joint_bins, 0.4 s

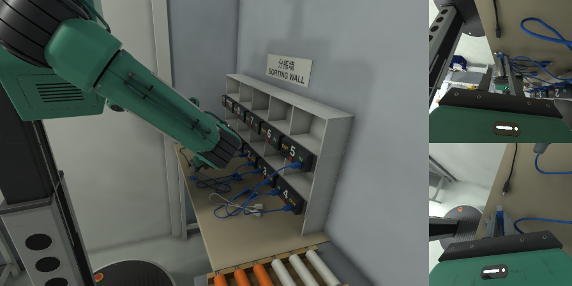R joints 50 4 -98 67 89 -42 -60, 444 173 36, -23 56 -80, 93 37 0, 15. L joints 9 40 -22 93 83 -86 90, 456 261 128, -19 -66 -73, 96 -27 0, 38. Torso joints 862. Base. Camera 190 -743 605, 32 85 -42, 94 -35 1

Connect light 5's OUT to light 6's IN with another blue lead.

137 146 131 167 119 141 166 1 118 126 137 125 140 136 127 88 128 128 128 128
